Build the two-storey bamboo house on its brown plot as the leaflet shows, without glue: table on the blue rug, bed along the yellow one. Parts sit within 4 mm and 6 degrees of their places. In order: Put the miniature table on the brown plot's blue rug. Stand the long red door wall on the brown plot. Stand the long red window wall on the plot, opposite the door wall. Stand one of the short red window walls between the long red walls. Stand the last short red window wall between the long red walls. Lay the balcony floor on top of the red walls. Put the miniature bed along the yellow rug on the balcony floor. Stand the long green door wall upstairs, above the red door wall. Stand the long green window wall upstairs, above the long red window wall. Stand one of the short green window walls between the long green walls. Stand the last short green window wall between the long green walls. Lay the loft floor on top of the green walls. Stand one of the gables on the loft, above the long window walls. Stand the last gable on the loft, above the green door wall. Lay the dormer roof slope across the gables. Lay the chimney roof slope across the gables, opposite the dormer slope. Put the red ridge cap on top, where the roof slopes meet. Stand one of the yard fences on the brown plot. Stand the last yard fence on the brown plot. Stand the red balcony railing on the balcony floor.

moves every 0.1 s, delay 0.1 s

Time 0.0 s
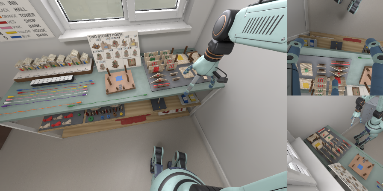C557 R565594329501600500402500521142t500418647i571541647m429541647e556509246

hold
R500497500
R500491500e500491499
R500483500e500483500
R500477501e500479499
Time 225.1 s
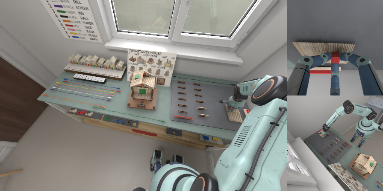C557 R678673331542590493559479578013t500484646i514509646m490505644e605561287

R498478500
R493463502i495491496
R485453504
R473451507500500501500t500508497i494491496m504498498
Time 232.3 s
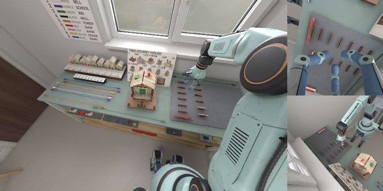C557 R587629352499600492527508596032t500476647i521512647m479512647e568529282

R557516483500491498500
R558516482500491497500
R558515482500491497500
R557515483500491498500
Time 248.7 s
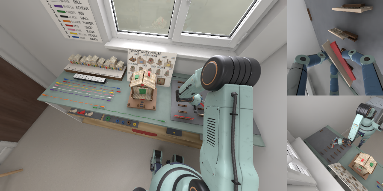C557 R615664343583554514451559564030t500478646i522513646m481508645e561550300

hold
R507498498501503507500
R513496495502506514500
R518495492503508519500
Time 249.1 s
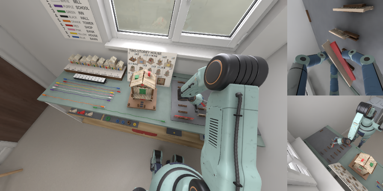C557 R618663341578561511449554567030t500478646i522513646m480508645e564547297

R519496491503509521500
R519496492503510522500
R519496493503509522500
R520497493504509522500
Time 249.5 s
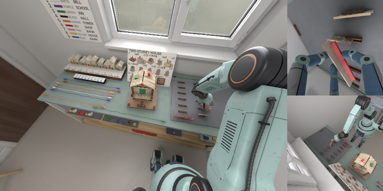C557 R625662337556583505445533577029t500478646i522513646m481507645e573539289

R520499492504509522500
R520500492504509522500
R520501492503509522500
R520502492503509522500
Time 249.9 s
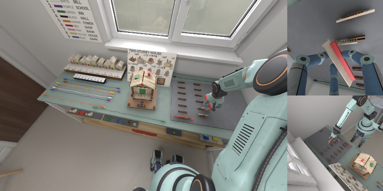C557 R633662334528596504449512585029t500478646i522513646m480507645e585537283

R520502492504509523500
R519503492504509523500
R519503492504509522500
R519504492504509522500
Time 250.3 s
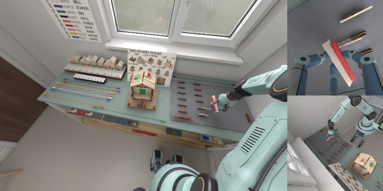C557 R641664330496600507461492592029t500478646i522513646m480507645e598543280

R519505492504509522500
R518508492503509521500
R518511492503508520500
R518515492503508519500m505503499
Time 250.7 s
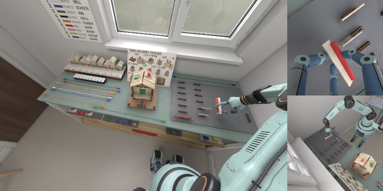C557 R648667327467593514478478595029t500478646i522513646m480507645e613556277

R517517492503508518500
R515517493503507516500
R512514494503506514500
R507509496502504508500
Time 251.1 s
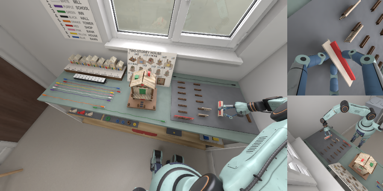C557 R654673324447582522495471596029t500478646i522513646m480507645e625574273

hold
hold
R500500500500500500500
hold
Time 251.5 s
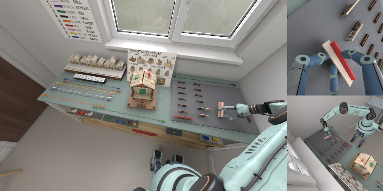C557 R655674324446581523496470595029t500478646i522513646m480507645e626576273

hold
R500505500
R500509500500500501500m505504499
R500509500
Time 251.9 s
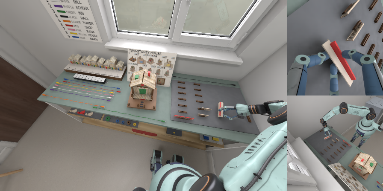C557 R655676324445580523497470595029t500479646i522513646m480507645e626578273

R500507500t500502499i494495498m503502500
Rt500501500i498498499m501501500
Rt500499500i501500500m499500500
Rt500497500i502502500m497502500
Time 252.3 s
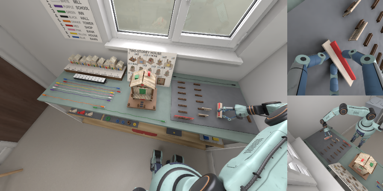C557 R655678324445580523497470595030t500478646i523513647m480507645e627579273

Rt500494500i504502500m495503500
Rt500490501i505504500m493506501
Rt500489501i503502500m493507502
Rt500490501m493508502
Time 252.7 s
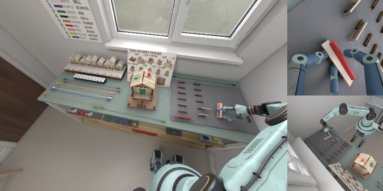C557 R655677324445580523497470595042t500472645i528516647m476512645e627579273

R501501500t500490502m494507502
R503501499t500491502m494506502
R506499497t500492502
R510494495t500495501i499499499m498500500
